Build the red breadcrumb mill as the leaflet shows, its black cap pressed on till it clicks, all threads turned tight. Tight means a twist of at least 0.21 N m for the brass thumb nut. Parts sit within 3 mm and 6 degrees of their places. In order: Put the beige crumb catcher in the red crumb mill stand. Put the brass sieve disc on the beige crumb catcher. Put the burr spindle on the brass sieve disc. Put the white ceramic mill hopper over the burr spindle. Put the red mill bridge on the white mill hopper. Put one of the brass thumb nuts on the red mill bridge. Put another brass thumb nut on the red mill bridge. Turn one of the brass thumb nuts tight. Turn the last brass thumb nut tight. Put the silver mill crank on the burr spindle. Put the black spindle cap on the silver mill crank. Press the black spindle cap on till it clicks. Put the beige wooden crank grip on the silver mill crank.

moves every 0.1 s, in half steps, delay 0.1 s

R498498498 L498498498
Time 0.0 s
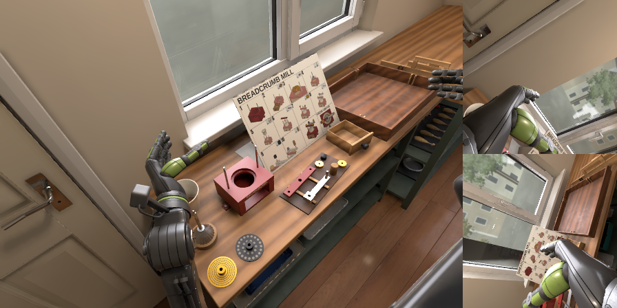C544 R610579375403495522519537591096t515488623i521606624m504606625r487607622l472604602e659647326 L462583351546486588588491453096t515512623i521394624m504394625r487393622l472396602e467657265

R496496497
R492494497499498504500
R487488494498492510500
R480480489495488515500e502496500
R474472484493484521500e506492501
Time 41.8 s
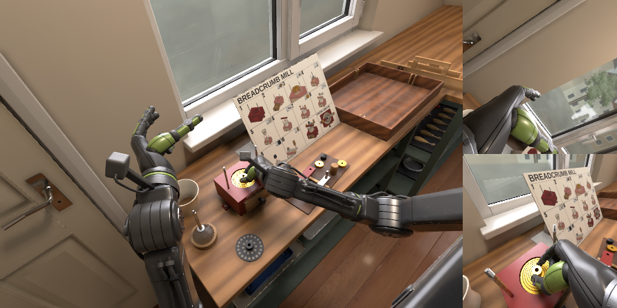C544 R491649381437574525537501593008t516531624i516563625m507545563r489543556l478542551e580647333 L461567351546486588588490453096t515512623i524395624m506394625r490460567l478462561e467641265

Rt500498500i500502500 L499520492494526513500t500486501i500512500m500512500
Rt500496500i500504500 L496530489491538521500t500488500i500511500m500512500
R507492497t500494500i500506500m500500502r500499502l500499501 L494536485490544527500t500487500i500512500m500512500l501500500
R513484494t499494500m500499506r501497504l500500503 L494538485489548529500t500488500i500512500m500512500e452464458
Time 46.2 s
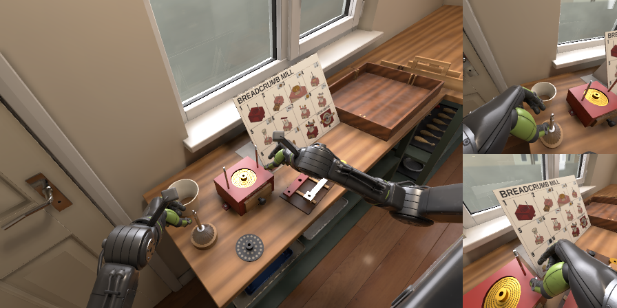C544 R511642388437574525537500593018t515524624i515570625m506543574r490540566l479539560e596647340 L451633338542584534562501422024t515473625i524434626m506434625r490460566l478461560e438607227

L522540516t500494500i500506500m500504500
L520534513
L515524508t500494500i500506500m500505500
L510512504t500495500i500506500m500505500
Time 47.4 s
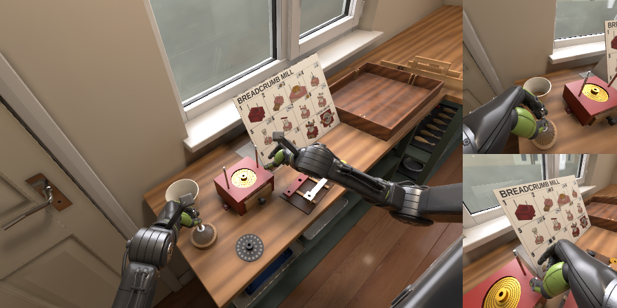C544 R511642388437574525537501593018t515524624i515570625m506543574r490540566l479539560e596647340 L455642341542584534562501422004t515465624i524446626m506446625r490460566l479461559e440613230

Lm500503498r500500497
Lt501491497i498507497m500504498r500500497l500500497
Lr500500497
L502488498r500500497l500500498
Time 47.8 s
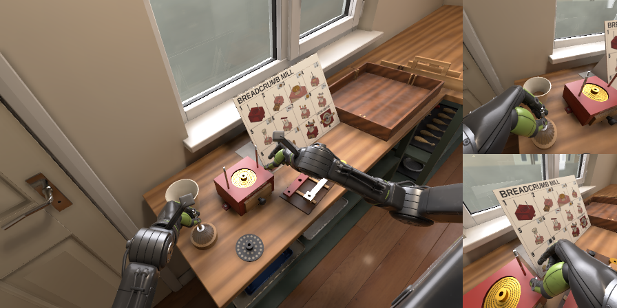C544 R511642388437574525537501593018t515524624i515570625m506543574r490540566l479539560e596647340 L455642341542584534562501422002t514463624i525447626m506445625r490460562l479461556e440613230

L502474498t502491497i498506498r500500497l501499498
L512454502t502490497m499505498l501499498
L528440504t503489497i498506498r500499497l500499498
L553438509t503488496i498507497m500506497l500500498
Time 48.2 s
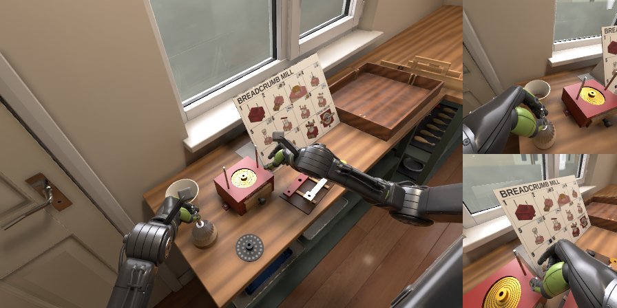C544 R511642388437574525537500593018t515524624i515570625m506543574r490540566l479539560e596647340 L457636341542584534562501422002t514463624i525447626m506445625r490460559l479460553e439612231

L577440514l500499498
L590442517r500499499
L596442518i498506498m499506497l500499499
L594444521
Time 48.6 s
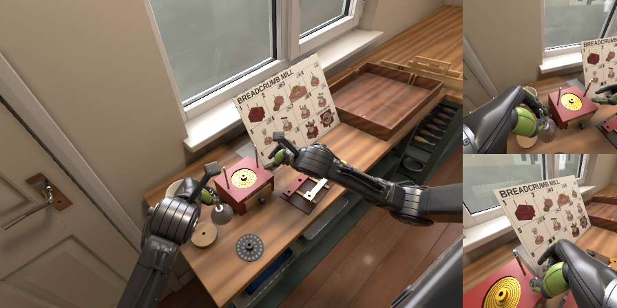C544 R512642388437574525537500593018t515524624i515570625m506543574r490540566l479539560e597647340 L474624345542584535562501422001t514463624i525448625m507445625r490459557l479459551e439613241

L591446525r499499499e515494596
L576456545e522490601
L555470574e528490600
L526490591
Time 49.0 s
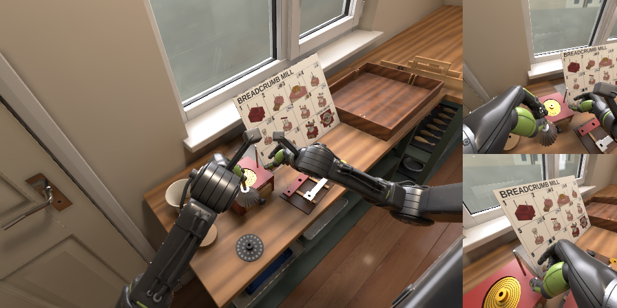C544 R512642388437574525537500593018t515524624i515570625m506543574r490540566l479539560e596647340 L491614353542584534562501422001t514463624i525447626m506445625r490458556l478458551e443612262

L496506597
L482514586
L480514572
L487516544
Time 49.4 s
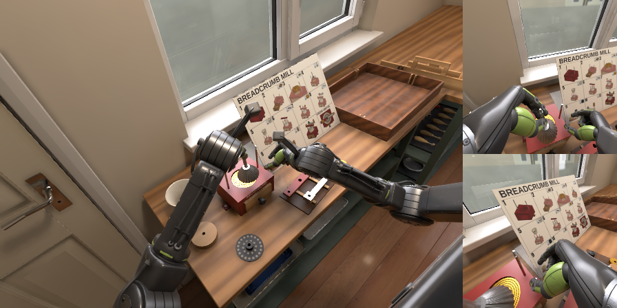C544 R512642388437574525537501593018t515524624i515570625m506543574r490540566l479539560e596647340 L491616373542584534562500421001t514463624i525448626m506445625r490458556l478458551e450611278

L493522519
L497516504
L498504498t504488497r500499500
hold
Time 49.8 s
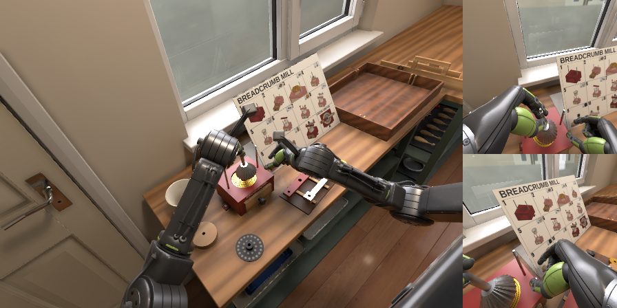C544 R512642388437574525537501593018t515524624i515570625m506543574r490540566l479539560e597647340 L490620378542584534562501421001t514463624i525448626m506445625r490458556l478458551e452612280

hold
hold
hold
hold
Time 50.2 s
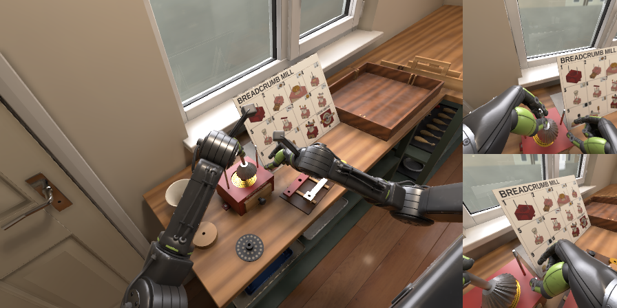C544 R512642388437574525537501593018t515524624i515570625m506543574r490540566l479539560e597647340 L489620378542584534562501422001t515463625i525448626m506445625r490457556l478458551e452613280

hold
hold
L494496499
L488496500
L486498502
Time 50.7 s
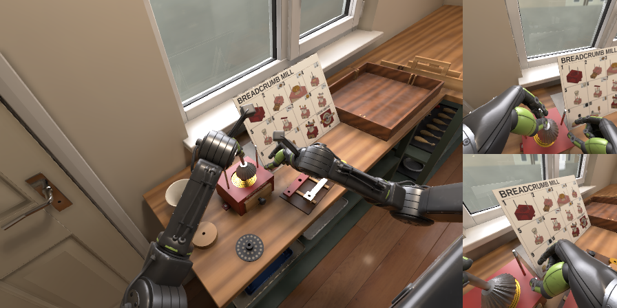C544 R512642388437574525537501593018t515524624i515570625m506543574r490540566l479539560e597647340 L488620378542584534562501422001t515463625i525448626m506445625r490457556l478458551e452613279

L488498500
L494498499
hold
hold
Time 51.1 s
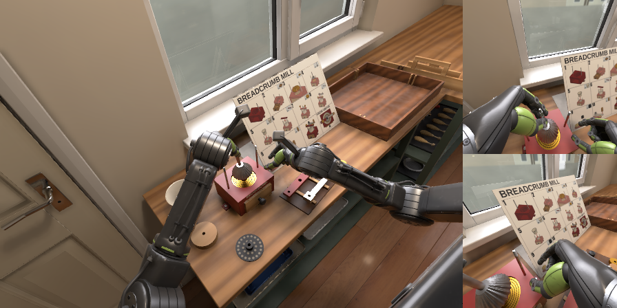C544 R512642388437574525537501593018t515524624i515570625m506543574r490540566l479539560e597647340 L486620378542584534562501422001t515463625i525448626m506445625r490457556l478458551e451612279

hold
hold
hold
L502500498
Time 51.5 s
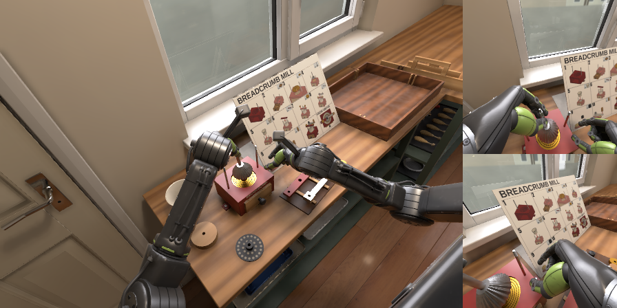C544 R512642388437574525537501593018t515524624i515570625m506543574r490540566l479539560e597647340 L486620378542584534562501422001t515463625i525448626m506445625r490457556l478458551e451613279

L502504498
L502506498
L500506498
L500506498
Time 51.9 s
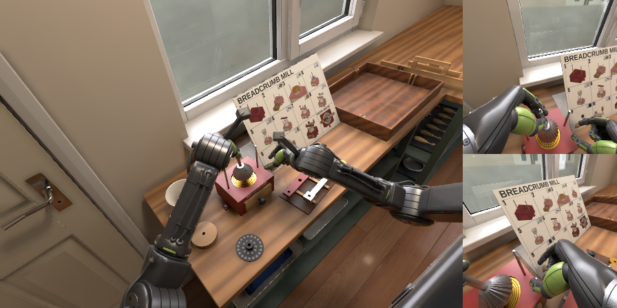C544 R512642388437574525537501593018t515524624i515570625m506543574r490540566l479539560e597647340 L486622378542584534562501422001t515463625i525448626m506445625r490457556l478458551e451613278

L502504498
L506502501499500504500
L508502503497500506500
L508502503495500505500
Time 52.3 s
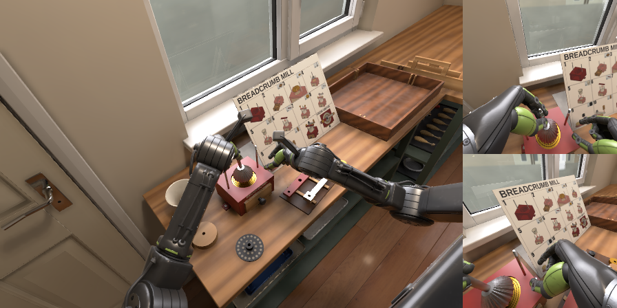C544 R512642388437574525537501593018t515524624i515570625m506543574r490540566l479539560e597647340 L487624379541585534562501422001t515463625i525448626m506445625r490457556l478458551e452614279

L508502503495500505500
L510502504497500508500
L510500504497500508500
L508500501495500505500t502488496m500506497
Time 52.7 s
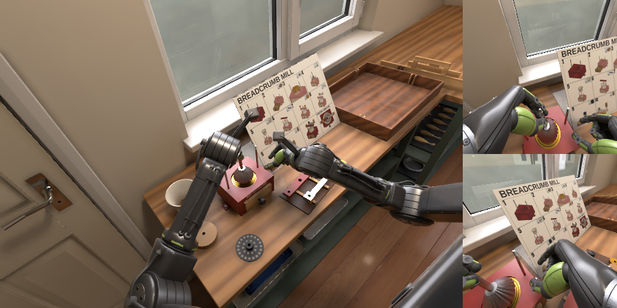C544 R512642388437574525537501593018t515524624i515570625m506543574r490540566l479539560e597647340 L488625380537588531562502421001t515463625i525448626m506445625r490457556l478458551e453613281

L506500501495500505500
hold
L502498498
hold
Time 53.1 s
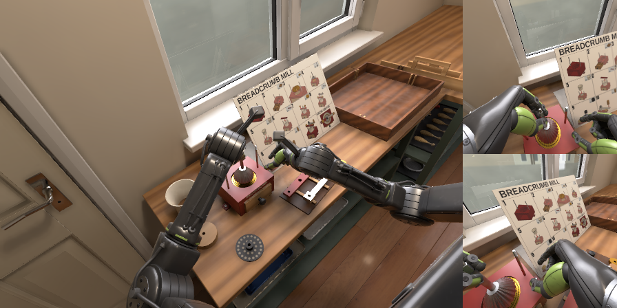C544 R512642388437574525537501593018t515524624i515570625m506543574r490540566l479539560e597647340 L489625380534590528562501421001t515463625i525448626m506445625r490457556l478458551e454612284

hold
L500500498t501494498i499503499m500503498
L500498498t501500500i500501500m500501500
Lt500502500i500498500m500498500
L500496498t500504500i501494500m500495500
L495484493t500510499i500485500m500488500r500501502l500501501
L488470488i499487499m500491500r500500504l501503503e485482493
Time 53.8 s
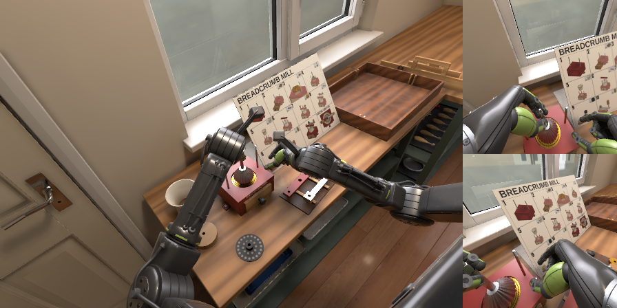C544 R512642388437574525537501593018t515524624i515570625m506543574r490540566l479539560e597647340 L489625380534590528562501421006t515465625i525445626m506443625r490457556l478458551e454612284

L467462478505498497500t500505499i498493499r500501503l501502505
L444460469508494491500t500501500r500502506l500501503
L421474461512492486500t500499500i500501500r500502505l500500502
R500498498 L407494459517490481500t500506500i500494500m500493500r500501505l500500502
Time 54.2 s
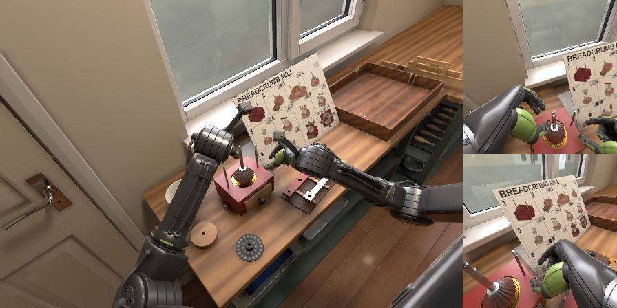C544 R512642388437574525537501593018t515524624i515570625m506543574r490540566l479539560e596648340 L482618376536588532564502423024t515473624i524433625m506434625r490459561l479461555e449609279

L403510458520488479500t500518500i500482500m500481500r500500502
L405520460517488481500t500529500i500471500m500473500r500500502l501500502e477522407
L411536463517488482500t501526501i500471500m500472500e486520413
L419550465517488484500m500481500l500500502
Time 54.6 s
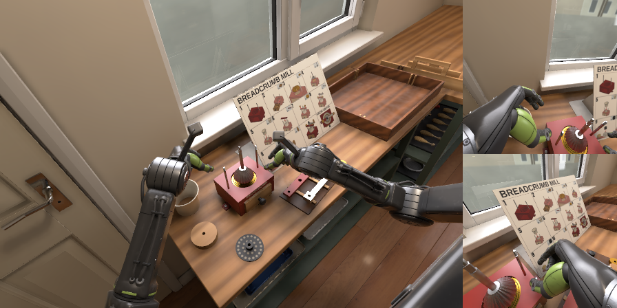C544 R511642388437574525537501593018t515524624i515570625m506543574r490540566l479539560e596648340 L461619368545577546570502429058t515489625i524416626m506416625r490460565l478461557e443614259

L428564468516490486500t500509499l500500502
L434574471514492488500
L437578474514492488500
L437578474514490488500
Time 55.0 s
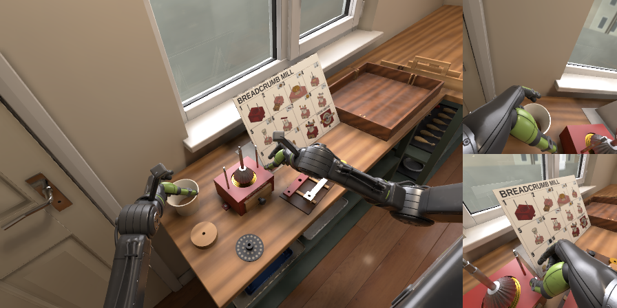C544 R512642388437574525537501593018t515524624i515570625m506543574r490540566l479539560e597647340 L444633362549565558575502434095t515507624i524398625m506398625r490460566l478461559e443620243

L441574474512492490500
L451564478511494492500
L464546484509494493500
L477530490505496497500
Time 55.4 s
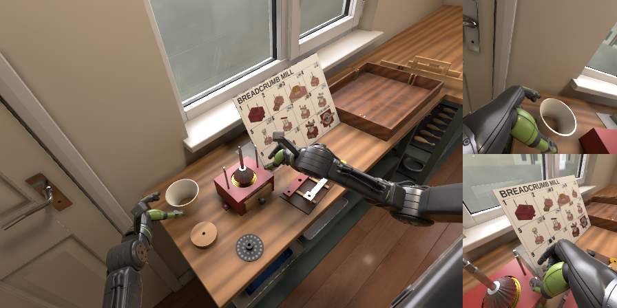C544 R511642388437574525537501593018t515524624i515570625m506543574r490540566l479539560e597647340 L431649357550555567579502439096t515508624i524398625m506398625r490460566l478461560e445624236

L491512494502498498500
hold
hold
hold
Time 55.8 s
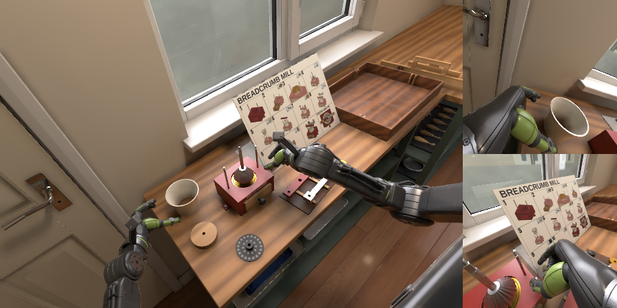C544 R511642388437574525537501593018t515524624i515570625m506543574r490540566l479539560e597647340 L427653355550552569580501441096t515508624i524398625m506398625r490460566l478461560e446625235

hold
L504496501
L506496501
hold
L504498501
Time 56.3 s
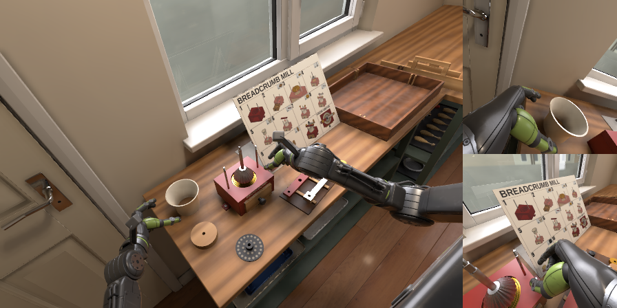C544 R511642388437574525537500593018t515524624i515570625m506543574r490540566l479539560e597647340 L427653356550552569581501441096t515508624i524398625m506398625r490460566l478461560e446625235

hold
hold
L509502508
L517510519
L525520530
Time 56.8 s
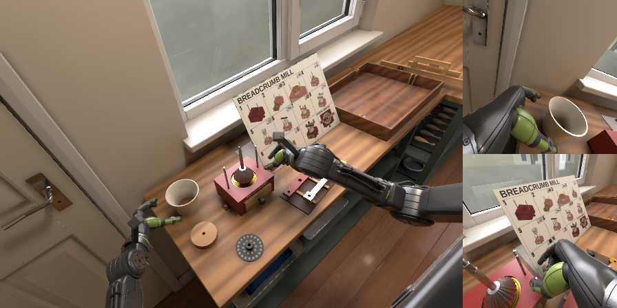C544 R511642388437574525537500593018t515524624i515570625m506543574r490540566l479539560e597647340 L429654357550552569580501441096t515508624i524398625m506398625r490460566l478461560e446625236

L532526540
L534530542
L532528540t500493500i500506500m500506500
L525520530500500502500t500487500i500512500m500512500e513512532
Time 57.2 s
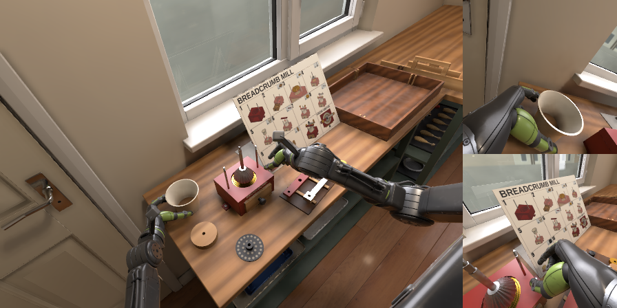C544 R512642388437574525537501593018t515524624i515570625m506543574r490540566l479539560e597647340 L435660366550552569580501441095t515508624i524398625m506398625r490460566l478461560e450630243

L519512521t500488500i500511500m500512500e507506521
Lt500488500i500510500m500512500
L506502501t500501500i500499500m500512500
Lt499493500i500502500m500501499
